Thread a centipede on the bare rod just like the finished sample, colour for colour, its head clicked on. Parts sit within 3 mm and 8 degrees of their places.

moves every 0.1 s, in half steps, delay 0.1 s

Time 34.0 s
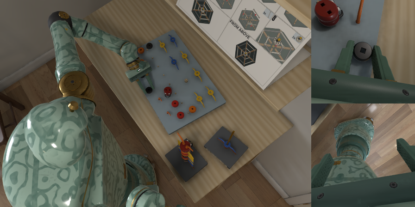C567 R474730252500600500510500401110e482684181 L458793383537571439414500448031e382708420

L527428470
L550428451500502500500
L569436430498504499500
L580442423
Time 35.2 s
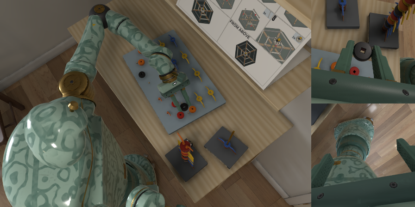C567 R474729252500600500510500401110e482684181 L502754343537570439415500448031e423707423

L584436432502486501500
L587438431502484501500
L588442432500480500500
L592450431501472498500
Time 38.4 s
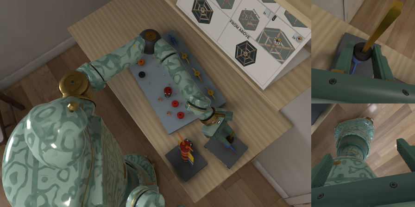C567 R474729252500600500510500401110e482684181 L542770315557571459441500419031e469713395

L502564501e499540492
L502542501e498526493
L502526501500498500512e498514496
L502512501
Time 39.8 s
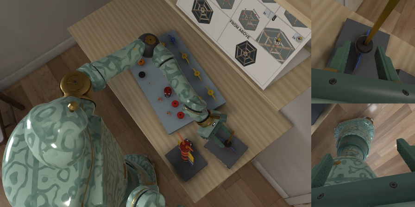C567 R474730252500600500510500401110e482684181 L538781319557571459442500419043e465720398

L450502603500520500493e423460569
L451506612500518500500e421454562
L451504615502512501500
L450502616
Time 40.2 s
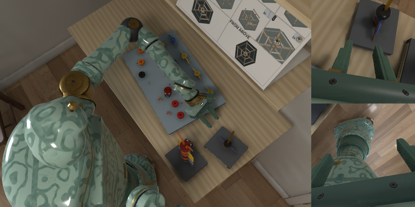C567 R474730252500600500510500401110e482684181 L527780340553571453434500425036e449713413

L448500615502502501500
L448500615
L448500615502500501500
L448498615502502501500
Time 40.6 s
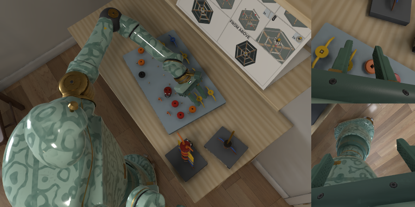C567 R474729252500600500510500401110e482684181 L516780364551572453432500427036e429710421

L446498614500504500500
L444498614500506500500
L444498614498506499500
L446498614498508499500
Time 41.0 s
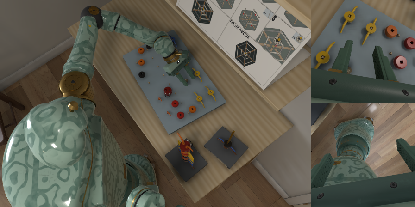C567 R474730252500600500510500401110e482684181 L504780389550572452430500428036e412709424

L446498611500510497500
L451500602500510497500
L458504587498508499500
L472514557
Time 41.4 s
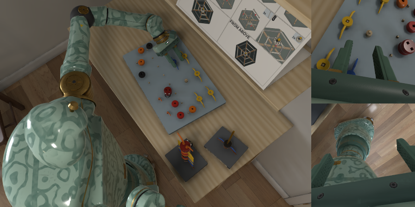C567 R474729252500600500510500401110e482684181 L492780412547571448426501433036e403708424

L486520527500502500500
L495516509
hold
hold
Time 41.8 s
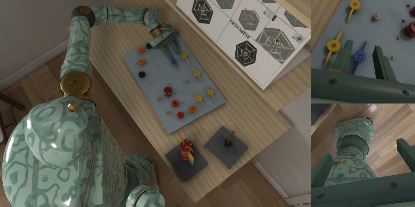C567 R474730252500600500510500401110e482684181 L488783420546570446424500435036e405708424

hold
L498510499
L498522499500498500500
L498536499
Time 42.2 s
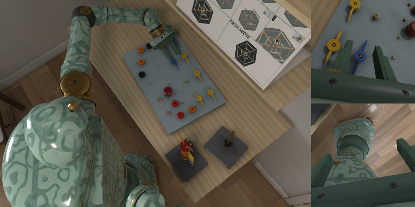C567 R474729252500600500510500401110e482684181 L488784420546571447424500435036e405709424

L500542500
L500538500
L500524500
L498512499
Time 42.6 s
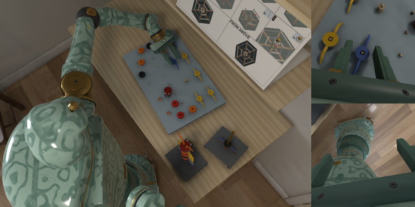C567 R474730252500600500510500401110e482684181 L488792420547570447425500434036e409711424

hold
hold
L500498500500500500482
hold
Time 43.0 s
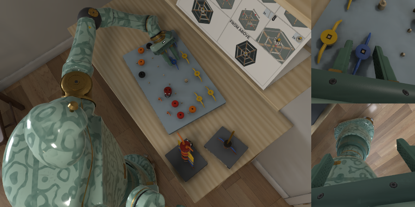C567 R474729252500600500510500401110e482684181 L488793420547571447425500434036e410711424

hold
L500500500
hold
L500500500500500500490
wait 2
L500486500
L500468497
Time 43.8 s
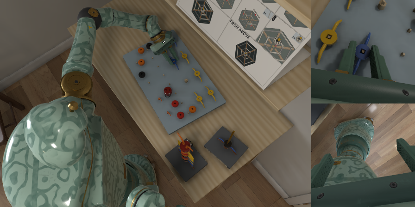C567 R474729252500600500510500401110e482684181 L488793420547571447425500434024e410711424

L501440483
L505422463
L512420435500498500500
L517426409499494502500
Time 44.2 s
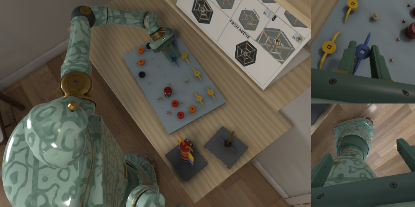C567 R474729252500600500510500401110e482684181 L489782416547571447425500434024e403708424

L522430397499490502500
L523432395499490502500
L526434395500490500500
L529434397500488500500
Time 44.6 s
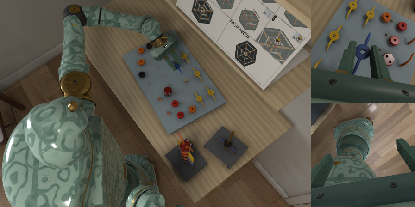C567 R474730252500600500510500401110e482684181 L494767396550571451429500429024e397705424

L533434398499488502500
L538436399497488500500
L544438402497486500500
L550438404498484499500
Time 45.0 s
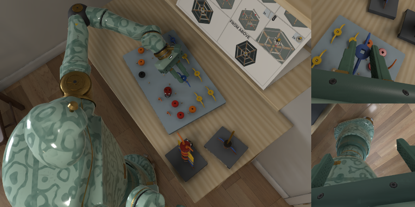C567 R474729252500600500510500401110e482684181 L501754374554572455436500424024e404705424

L558440406498484499500e607500492
L566444409498484499500e622492480
L575450414498484499500e625488470
L579458415498484499500
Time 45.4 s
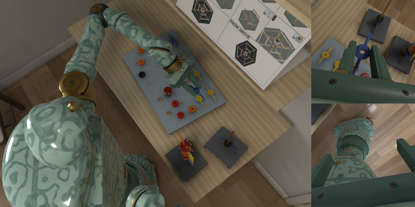C567 R474730252500600500510500401110e482684181 L514741354559571461445500417024e426706422

L579464412498488499500
L579472409
L580484405500500500500
L578494404500504500500
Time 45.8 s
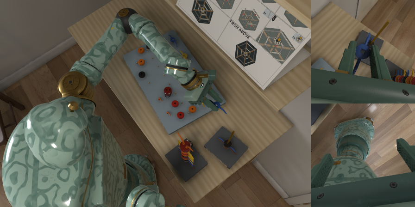C567 R474730252500600500510500401110e482684181 L531733335562570465452500413024e453703411

L570506410500508500500
L559516424500508500500e561502431
L542522452
L526522475498502499500
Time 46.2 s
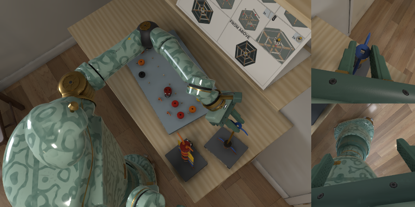C567 R474730252500600500510500401110e482684181 L546734315560571463448500415024e471702394

L511516493
hold
hold
hold
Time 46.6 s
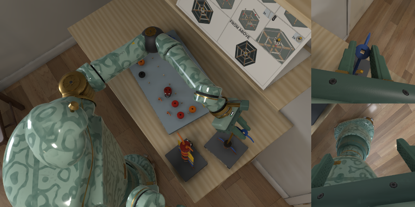C567 R474729252500600500510500401110e482684181 L550737312560571462447500415024e473704391

L482502506
L467502512
L463504514502502501500
L467506512
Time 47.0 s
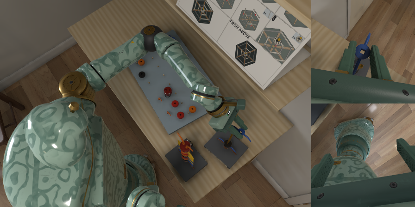C567 R474730252500600500510500401110e482684181 L547737313560570462447500415024e471704393

L481510508
L493512502500500500500
L500514500
L500518500
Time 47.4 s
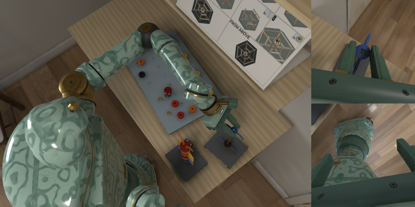C567 R474730252500600500510500401110e482684181 L542739315559571462446500416024e469705396

L500534500
L499552502
L499574502
L500592500
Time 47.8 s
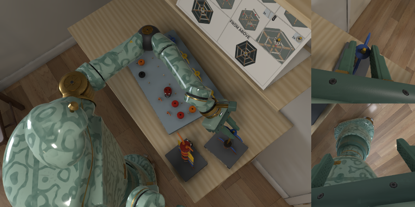C567 R474730252500600500510500401110e482684181 L542747315559571462446500416024e469709396

L502602501
L500602503e493552492
L500592503e493544492
L500578503
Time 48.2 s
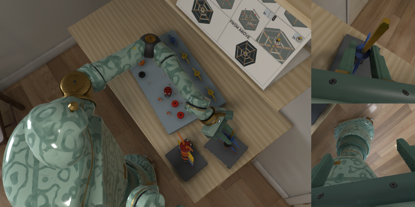C567 R474729252500600500510500401110e482684181 L542767315559571462446500416024e468721395

L500556503
L500532503500498500511
L500514503
L502504501
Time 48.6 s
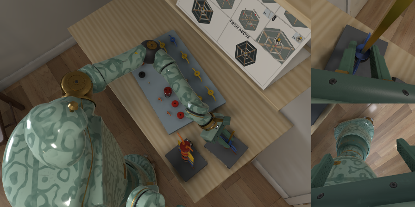C567 R474730252500600500510500401110e482684181 L542780315559571462446500416035e467727393

hold
hold
hold
hold
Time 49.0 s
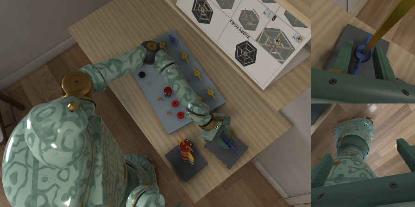C567 R474730252500600500510500401110e482684181 L542781315559571462446500416036e467728393

L489490507
L477482515501502498507
L473480524502510501500
L473484530502524501500
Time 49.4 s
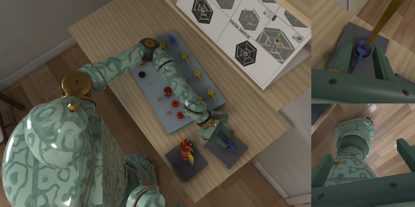C567 R474730252500600500510500401110e482684181 L539778317559571462445500416043e465727396

L469496534502542501500
L462506541500554500500
L444512560498558499500
L421516578498556499500
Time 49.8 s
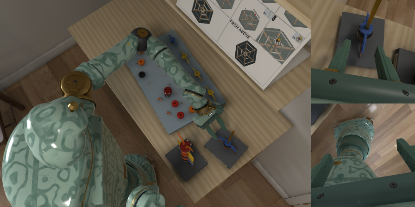C567 R474730252500600500510500401110e482684181 L532778325544572446422501438043e459721404

L408514588498554499500
L404514592498552499500
L420510592498548499500
L438506589499546502500
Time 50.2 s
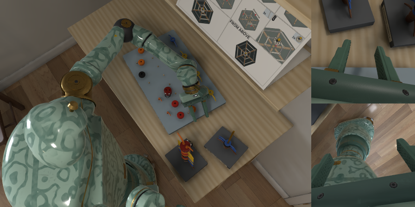C567 R474729252500600500510500401110e482684181 L513781345521571433404501471043e443720415

L464510566499532502500
L487518538499514502500
L497516516
L499506504
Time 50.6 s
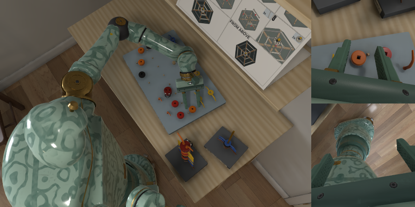C567 R474730252500600500510500401110e482684181 L507784357508571430401500489043e438719417

hold
hold
L500510500500502500500
L502524501
L502538501
